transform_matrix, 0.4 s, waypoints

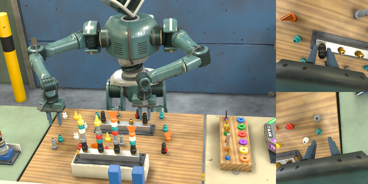R 522 -341 107, -1 -1 -100, -10 -100 1, 36. L 449 82 77, 1 0 -100, -10 -99 0, 27. Base. Camera 2057 207 1179, -86 -8 -51, -6 100 -6
right matrix: 0.995 -0.096 -0.006 0.522 -0.096 -0.995 -0.008 -0.341 -0.005 0.009 -1.000 0.107; gripper: 0.036
left matrix: 0.995 -0.102 0.006 0.449 -0.102 -0.995 -0.004 0.082 0.007 0.003 -1.000 0.077; gripper: 0.027
base: 0.000 0.000 0.000

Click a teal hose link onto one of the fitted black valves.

right matrix: 0.995 -0.096 -0.006 0.522 -0.096 -0.995 -0.009 -0.340 -0.005 0.009 -1.000 0.107
left matrix: 0.995 -0.102 0.006 0.449 -0.102 -0.995 -0.004 0.082 0.006 0.003 -1.000 0.090; gripper: 0.036
